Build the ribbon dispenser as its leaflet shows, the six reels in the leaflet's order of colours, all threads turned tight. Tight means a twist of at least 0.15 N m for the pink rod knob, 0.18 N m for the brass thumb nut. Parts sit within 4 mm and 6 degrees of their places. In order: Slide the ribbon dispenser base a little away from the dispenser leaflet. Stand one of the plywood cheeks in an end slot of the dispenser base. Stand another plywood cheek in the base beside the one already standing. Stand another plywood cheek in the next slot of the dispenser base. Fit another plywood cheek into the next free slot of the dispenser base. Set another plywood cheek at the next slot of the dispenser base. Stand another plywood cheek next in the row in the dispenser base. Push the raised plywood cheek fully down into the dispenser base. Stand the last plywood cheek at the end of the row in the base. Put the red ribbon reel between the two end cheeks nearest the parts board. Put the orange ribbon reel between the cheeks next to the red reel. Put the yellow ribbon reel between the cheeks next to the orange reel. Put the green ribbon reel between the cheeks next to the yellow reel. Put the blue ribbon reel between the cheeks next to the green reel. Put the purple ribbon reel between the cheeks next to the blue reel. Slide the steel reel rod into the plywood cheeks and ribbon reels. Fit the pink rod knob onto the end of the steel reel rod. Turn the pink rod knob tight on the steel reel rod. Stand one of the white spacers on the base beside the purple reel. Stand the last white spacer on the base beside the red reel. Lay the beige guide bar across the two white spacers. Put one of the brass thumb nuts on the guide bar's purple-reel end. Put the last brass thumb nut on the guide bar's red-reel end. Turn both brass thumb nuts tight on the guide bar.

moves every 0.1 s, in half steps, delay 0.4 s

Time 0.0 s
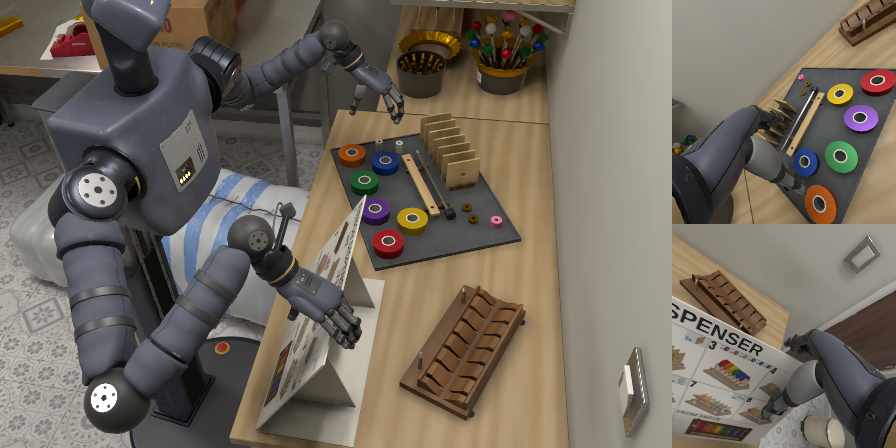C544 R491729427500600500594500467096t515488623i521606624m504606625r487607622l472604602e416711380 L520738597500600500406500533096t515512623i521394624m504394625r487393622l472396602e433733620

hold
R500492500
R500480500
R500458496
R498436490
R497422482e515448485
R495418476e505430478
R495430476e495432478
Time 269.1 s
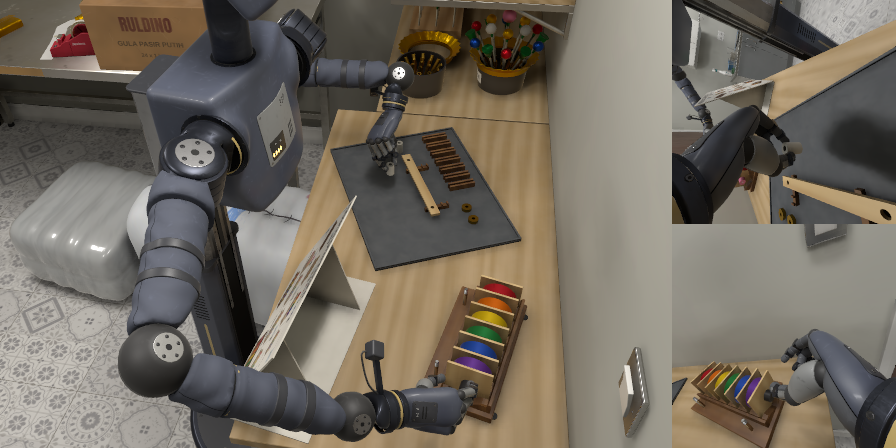C544 R546743405541558571591483462022t515521624i515573625m506544574r490540566l479539559e440677374 L529766578529589464577500563005t515468624i515440626m507456563r490459557l478459551e461720623

L518488353498502500500e579560419
L518488353e579554407
L516488352500502500500e575548394
L516488352e571538385
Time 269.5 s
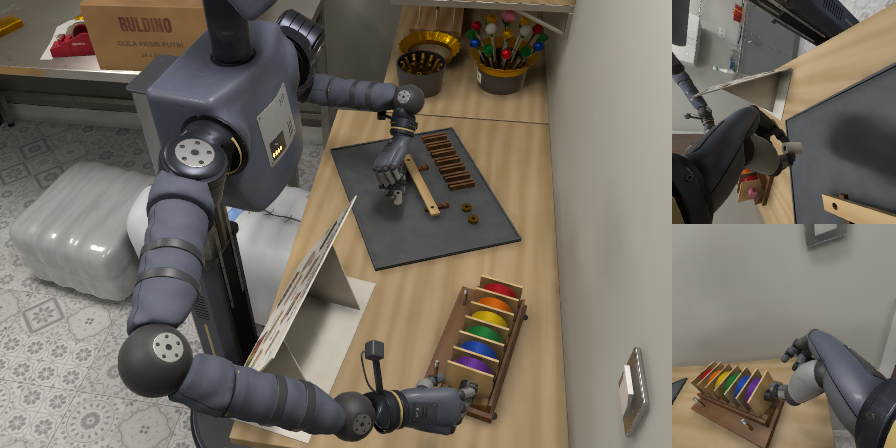C544 R546743405541558571591483462022t515521624i515573625m506544574r490540566l479539559e440677374 L532763547529589464578500562006t515468624i515440626m507455563r490457556l478458551e473729616

L516488352498502500500e566530380
L516488354e560518377
L516488352500502500500e568502387
L516488352500504498500e591478409
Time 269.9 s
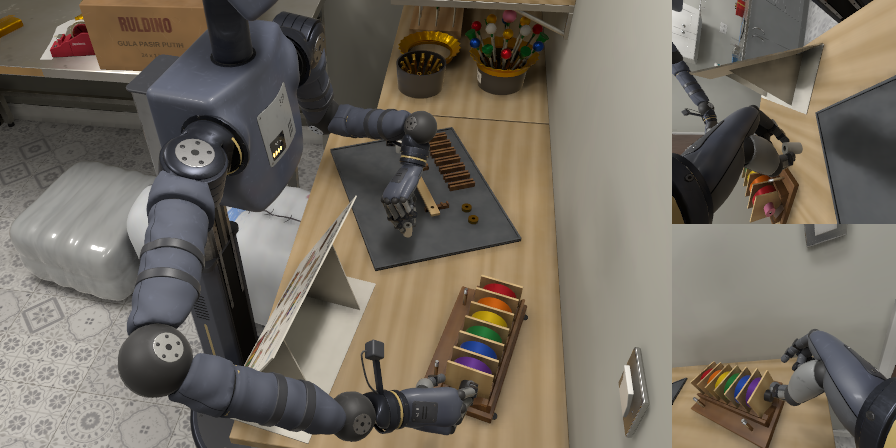C544 R546743405541558571591483462022t515521624i515573625m506544574r490540566l479539559e440677374 L535761516528589464579500561006t515468624i515440626m507455563r490457556l478458551e490741596

L516488352e606460425
L518490355498502500500e606446423
L519494359e586442411
L517504371e549454402
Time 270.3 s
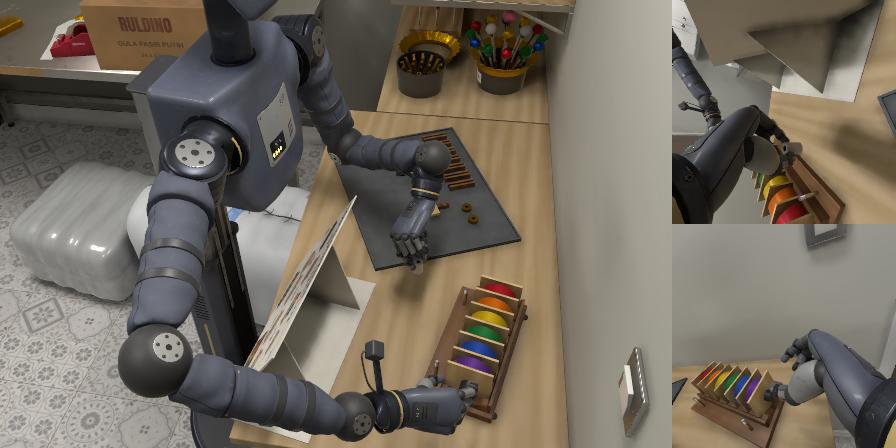C544 R546743405541558571591483462022t515521624i515573625m506544574r490540566l479539559e440677374 L539758485527589463580500560006t515468624i515440626m507455563r490457556l478458551e504745571

L513516388500502498500e516468405
L507532422e499482433
L504540456e500488465
L505532483e507492493
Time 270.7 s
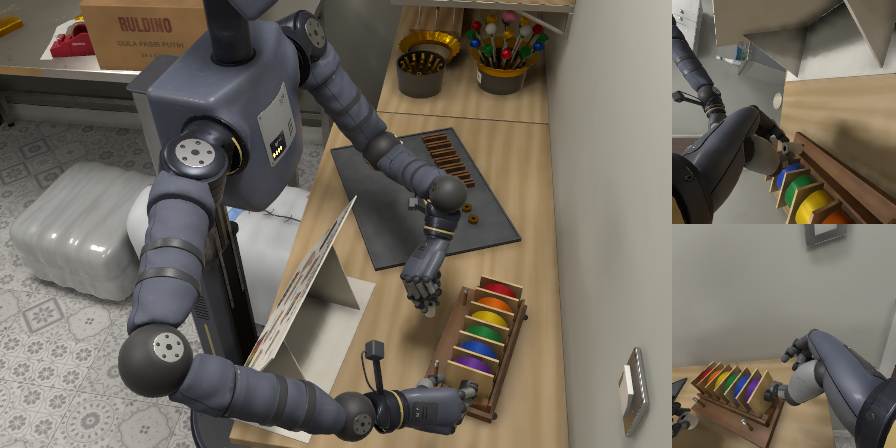C544 R547743405541558571591483462022t515521624i515573625m506544574r490540566l479539559e440677374 L542756454527589463581500559006t515468624i515440626m507455563r490457556l478458551e524735554

L505518497498500500500e509494504
hold
hold
L500500500
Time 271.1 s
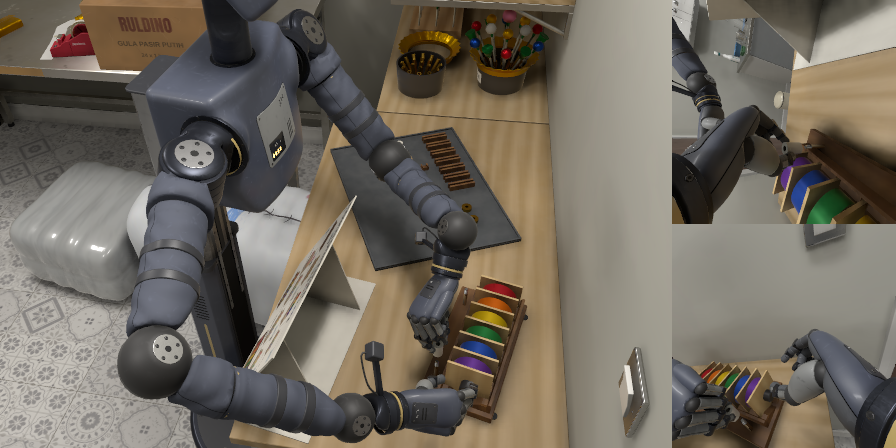C544 R546744404541557571591483462022t515521624i515573625m506544574r490540566l479539559e440677374 L543761436527589463581500558006t515468624i515440626m507455563r490457556l478458551e527730539

hold
hold
hold
hold
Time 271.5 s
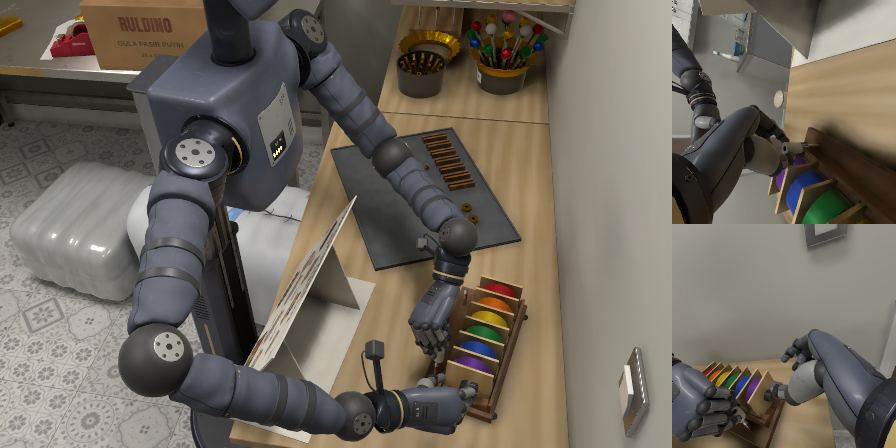C544 R546743405541558571591483462022t515521624i515573625m506544574r490540566l479539559e440677374 L544763436527589462581500558006t515468624i515440626m507455563r490457556l478458551e528729539

L498504500499500504500
L498508500497500506500
L498510500
L500510500
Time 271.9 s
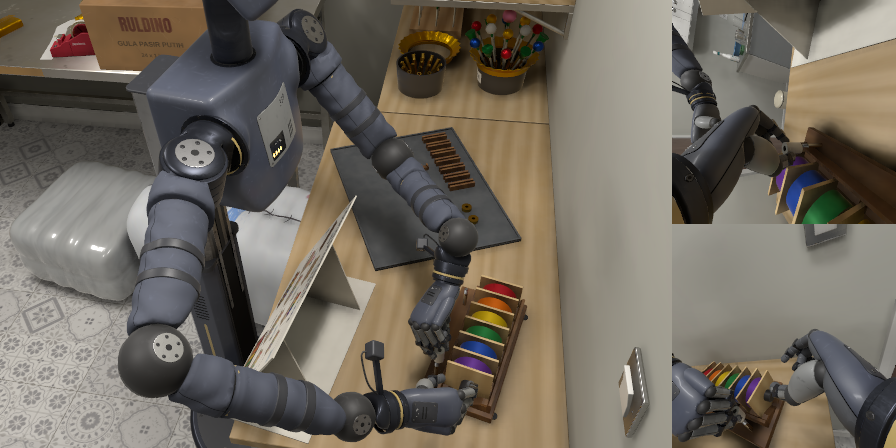C544 R546743405541557571591483462022t515521624i515573625m506544574r490540566l479539559e440677374 L544763436527589462581500558006t515468624i515440626m507455563r490457556l478458551e528729539

L500508500
L500506502
hold
hold
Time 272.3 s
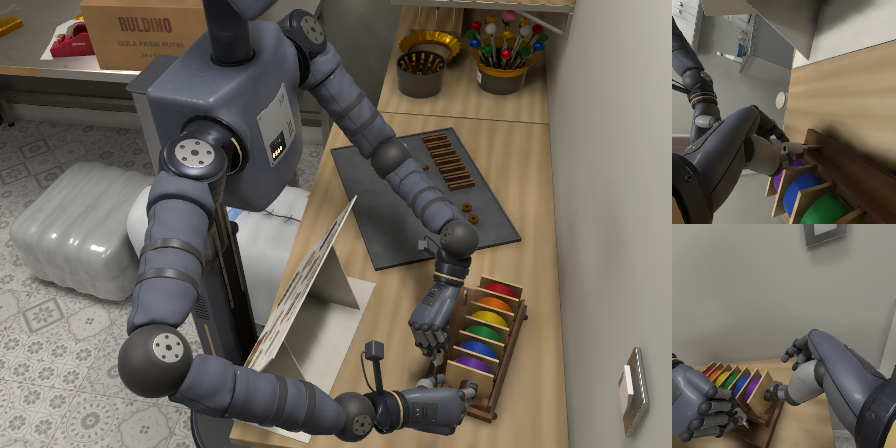C544 R546743405541557571591483462022t515521624i515573625m506544574r490540566l479539559e440677374 L544765436525589461581503558006t515468624i515440626m507455563r490457556l478458551e527729539

hold
hold
hold
L500504500
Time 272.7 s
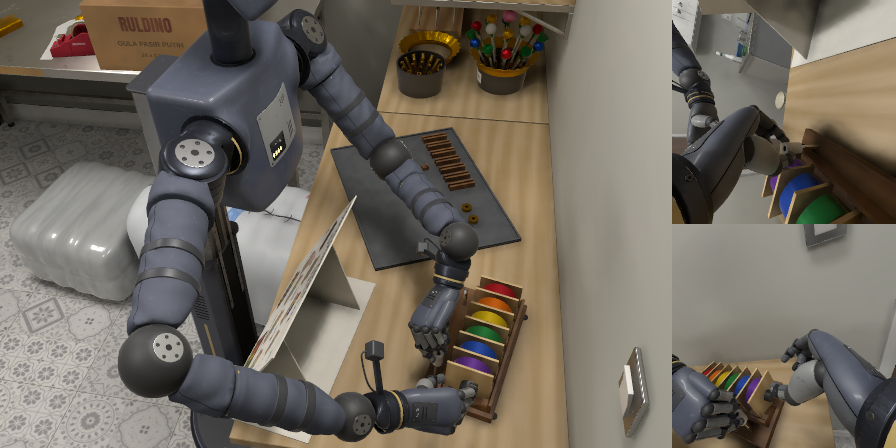C544 R546743405541557571591483462022t515521624i515573625m506544574r490540566l479539559e440677374 L544766436525589461581503558006t515468624i515440626m507455563r490457556l478458551e527730539

L500512500
L498526500
L500536500
L500540500
L500538500
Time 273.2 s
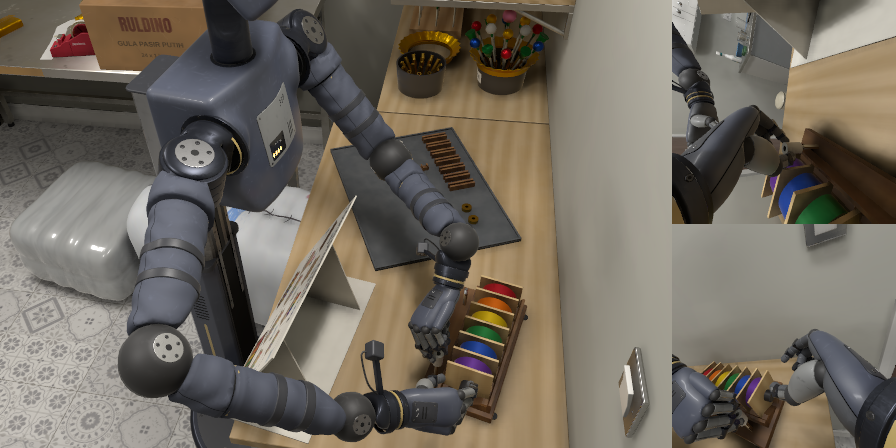C544 R546743405541557571591483462022t515521624i515573625m506544574r490540566l479539559e440677374 L544767436525589461581503558006t515468624i515440626m507455563r490457556l478458551e527730539

L500530500
L500522502t503489497i502511496e504498503
L500516500t501497499i501504499
Lt500501500i500499500
